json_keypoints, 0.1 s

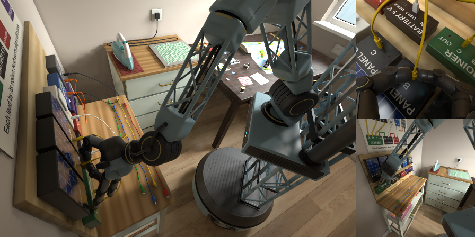R 645 556 995, 79 22 -57, -60 47 -65, 5, tips 0 -17 157, 30 125 157, 0 11 159, -30 126 156. Base. Camera 335 702 1519, 18 -64 -75, -92 -37 10
{"arm": {"points": [549.6, 529.3, 1063.7, 652.2, 550.0, 1003.7, 637.0, 561.9, 987.2], "thumb": [0.0, -17.4, 156.9], "index": [30.3, 124.9, 156.9], "middle": [0.0, 11.2, 159.0], "ring": [-30.3, 125.5, 156.1]}, "base": [0.0, 0.0, 0.000]}

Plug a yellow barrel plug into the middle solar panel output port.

{"arm": {"points": [554.2, 533.9, 1063.4, 655.2, 555.9, 1001.7, 643.2, 565.3, 988.7], "thumb": [0.0, -6.1, 150.7], "index": [30.3, 126.6, 155.6], "middle": [0.0, -7.2, 147.8], "ring": [-30.3, 125.9, 155.8]}, "base": [0.2, 0.0, 0.001]}
